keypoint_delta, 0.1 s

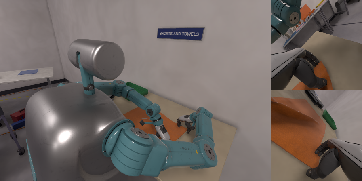R 349 601 668, 13 99 9, -51 -1 86, 56, tips 15 11 124, 21 82 125, 4 83 125. L 165 602 513, 0 100 1, -64 -1 77, 55, tips 15 -11 124, 22 -81 125, 4 -81 125. Base. Camera 1438, 1 42 91, 100 -2 0

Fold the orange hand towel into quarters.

R500503501499499502503500494t500504500i500497500m500497501 L499506502512501485491500511t500495500i500503500m500504500 B500500500
